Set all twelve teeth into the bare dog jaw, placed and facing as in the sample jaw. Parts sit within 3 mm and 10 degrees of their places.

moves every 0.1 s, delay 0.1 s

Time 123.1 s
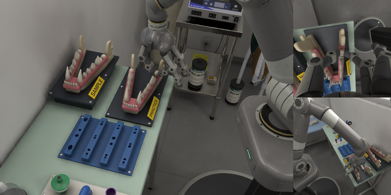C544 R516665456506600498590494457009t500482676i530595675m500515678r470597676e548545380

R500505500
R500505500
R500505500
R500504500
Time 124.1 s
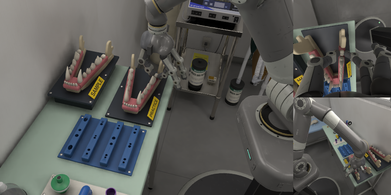C544 R516668456506600498590494457010t500482676i530595675m500515678r470596676e547546381

R500499500t500496500m500503500
R500496500t500496500m500504500
R500488500t500496500i500502499r500501499
R500478500t500498500i500514493r500514492
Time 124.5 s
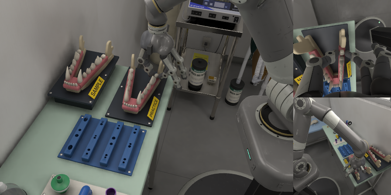C544 R516667456506600498590494457017t500478676i530595675m500519678r470597676e548546380

R500468500i500517491m500502500r500517490
R501461499i500520488r500516490
R505457497501500501500i500516489r500512491
R508459496i500511491r500509493
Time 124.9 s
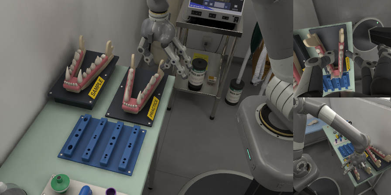C544 R516652455505600499590495457021t500477676i530615665m500521678r470615665e559539378

R509472495502500502500i500506495r500507494e536484500
R508486495502500502500i500503497r500505495e535486503
R508492495502500502500i500505496
R508493496502500503500i500503497r500502498
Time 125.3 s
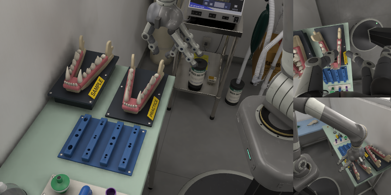C544 R520641453501600502590500457021t500477676i530622659m500521678r470623658e574533378

R508493495502500503500
R508493495502500503500e517496490
R509496494503500503500e508500479
R510498493504500504500e504504470
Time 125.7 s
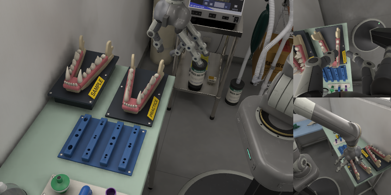C544 R523638452496600505590506457021t500477676i530625657m500521678r470625657e582531374

R511498493504500506500e501507465
R511498493504500506500e499508464
R512498493504500506500e499510464
R514499492505500507500e500514460
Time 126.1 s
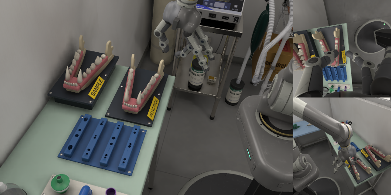C544 R528637449487599512589516458021t500477676i530625657m500521678r470625657e583535358

R516500491506500508500e505514460
R512500493505500506500e507510473
R506500497e504504487
R502501499501500500500e502501496
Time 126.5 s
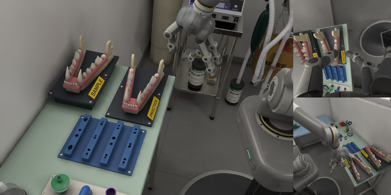C544 R533637445477595519587529460021t500477676i530625657m500522678r470625657e585540346

Re501500499
R500500500500500500500
hold
hold
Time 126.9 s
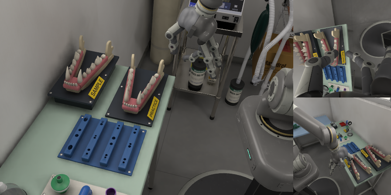C544 R533637445477595519587529460021t500477676i530625657m500522678r470625657e585539346

hold
hold
hold
hold
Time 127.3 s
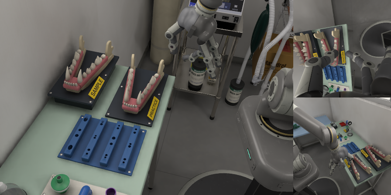C544 R533637446477595519587529460021t500477676i530625657m500522678r470625657e585539346

hold
hold
hold
hold
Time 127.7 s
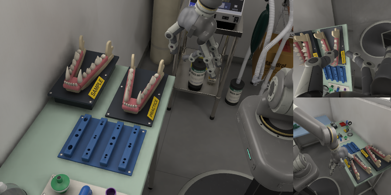C544 R533637446477595519587529460021t500477676i530625657m500522678r470625657e585539346

hold
hold
hold
hold
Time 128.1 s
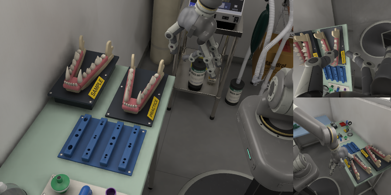C544 R533637446477595519587529460021t500477676i530625657m500522678r470625657e585539346

done
